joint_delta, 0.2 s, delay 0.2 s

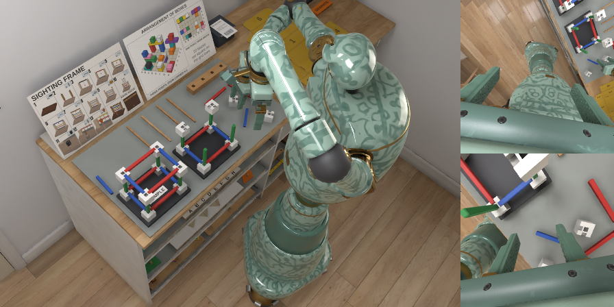R joints 44 80 -69 134 85 -81 58, 305 -312 183, 14 9 -99, 37 -93 -3, 57. L joints 150 25 -101 84 -93 141 -172, 326 123 674, -1 0 -100, 0 -100 0, 110. Torso joints 496. Base. Camera 508 889 1612, -10 -55 -83, -100 5 9

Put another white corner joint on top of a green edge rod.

R395564440549351581689500 B500500500
